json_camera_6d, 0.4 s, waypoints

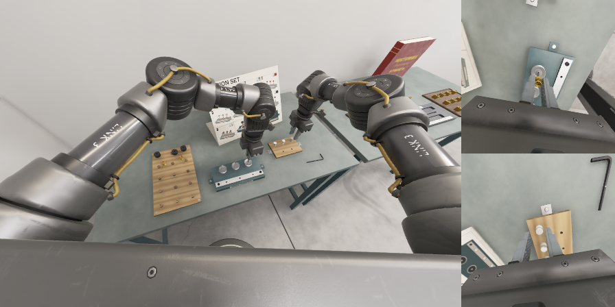R 327 -97 793, 0 59 81, 30 77 -56, 29. L 83 9 677, 0 58 81, 30 78 -55, 14. Base. Camera 643, 0 -59 -81
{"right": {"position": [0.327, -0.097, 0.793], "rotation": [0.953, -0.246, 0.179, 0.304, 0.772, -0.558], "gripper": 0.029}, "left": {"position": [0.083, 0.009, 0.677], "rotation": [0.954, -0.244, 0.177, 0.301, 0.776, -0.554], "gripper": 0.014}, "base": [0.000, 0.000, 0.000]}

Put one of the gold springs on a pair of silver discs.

{"right": {"position": [0.327, -0.097, 0.793], "rotation": [0.953, -0.246, 0.179, 0.304, 0.772, -0.558], "gripper": 0.029}, "left": {"position": [0.083, 0.025, 0.698], "rotation": [0.954, -0.242, 0.177, 0.299, 0.777, -0.554], "gripper": 0.000}, "base": [0.000, 0.000, 0.000]}
